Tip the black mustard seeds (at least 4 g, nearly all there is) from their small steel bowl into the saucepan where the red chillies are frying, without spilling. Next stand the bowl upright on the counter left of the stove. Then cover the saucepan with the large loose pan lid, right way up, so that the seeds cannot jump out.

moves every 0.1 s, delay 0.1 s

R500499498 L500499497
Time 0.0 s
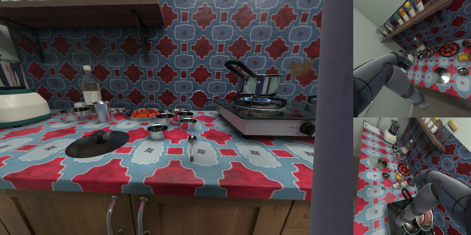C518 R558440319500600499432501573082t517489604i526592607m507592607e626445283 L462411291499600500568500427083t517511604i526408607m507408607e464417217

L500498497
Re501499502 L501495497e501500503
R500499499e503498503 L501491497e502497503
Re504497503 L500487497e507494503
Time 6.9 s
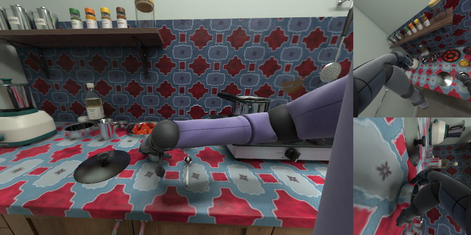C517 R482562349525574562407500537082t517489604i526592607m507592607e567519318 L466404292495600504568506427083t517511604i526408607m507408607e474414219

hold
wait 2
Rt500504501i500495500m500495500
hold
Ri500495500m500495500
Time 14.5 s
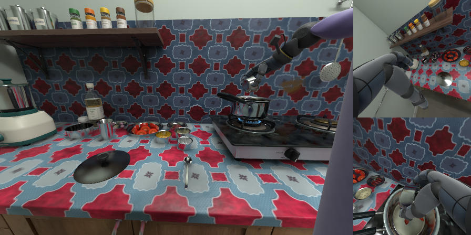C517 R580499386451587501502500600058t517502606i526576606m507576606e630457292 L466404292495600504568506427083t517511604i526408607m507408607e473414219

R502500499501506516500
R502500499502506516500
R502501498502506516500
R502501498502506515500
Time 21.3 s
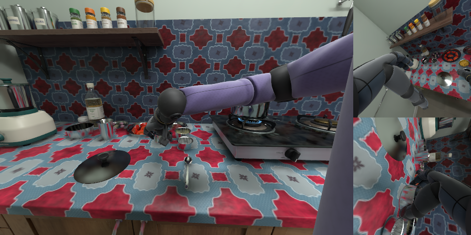C517 R485548352526579556410500543058t517502606i526575606m507575606e568497329 L466404292495600504568506427083t517511604i526408607m507408607e474414219

R494528494e490515494
R498521496501499500500e494511496 Le502502503
R500514498
R500507499
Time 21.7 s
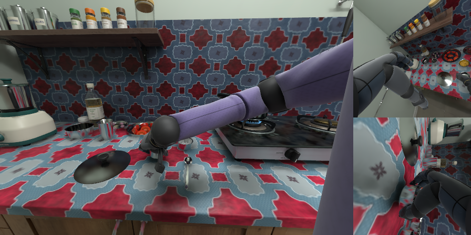C517 R481560349525575562407500538058t517502606i526575606m507575606e564503327 L466404292495600504568506427083t517511604i526408607m507408607e473414219

R500502499
hold
hold
hold
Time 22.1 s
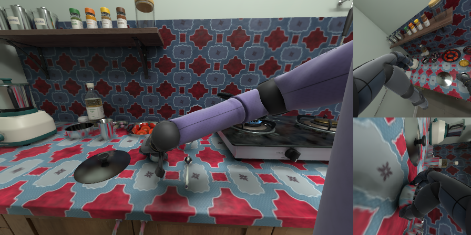C517 R481562349525575562407500538058t517502606i526575606m507575606e563504327 L466404292495600504568506427083t517511604i526408607m507408607e474414219

hold
R500499499
hold
R501499499
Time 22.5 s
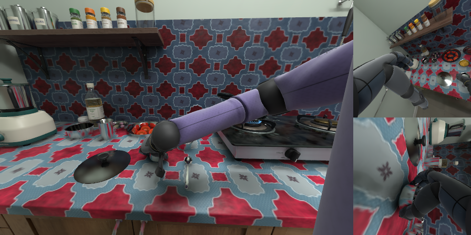C517 R481562349525575562407500538058t517502606i526575606m507575606e563504327 L466404292495600504568506427083t517511604i526408607m507408607e474414219

hold
hold
R500499499
Rt499514500i500491499m500495500
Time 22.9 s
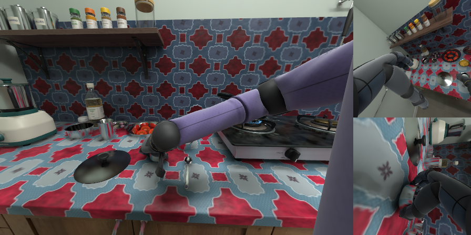C517 R482562349525575562407500538058t517502606i526575606m507575606e563504327 L466404292495600504568506427083t517511604i526408607m507408607e474414219

Rt500505500i500497500m500498500
Rt500499500i500501500m500501500
Rt500497500i500503500m500503500
Rt500495500i500505500m500505500
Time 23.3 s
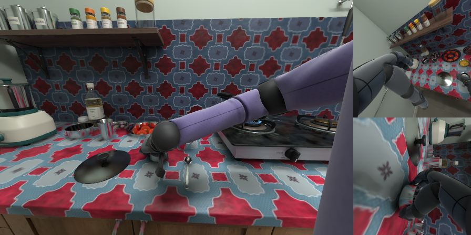C517 R482563350525575562407500538060t517501605i526576606m507576606e563504327 L466404292495600504568506427083t517511604i526408607m507408607e474414219

Rt500490499i500515500m500514500
Rt500489498m500514500
Rt500493499
Rm500503500
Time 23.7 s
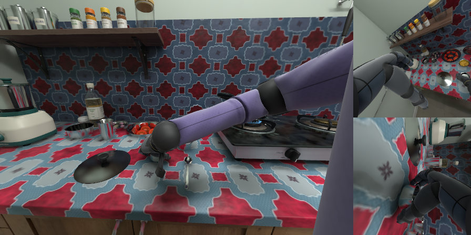C517 R482563349525575561407500538082t517491605i526589607m507589607e563504327 L466404292495600504568506427083t517511604i526408607m507408607e474414219

hold
Rt500501500
R499494497
R498489495
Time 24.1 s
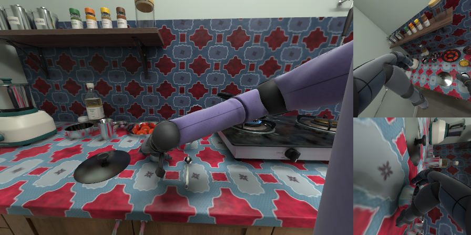C517 R482563349525575561407500538082t517489604i526592607m507592607e563504327 L466404292495600504568506427083t517511604i526408607m507408607e474414219

R496481493
R494476490499500500500
R487473490496499501500
R480474490493499503500
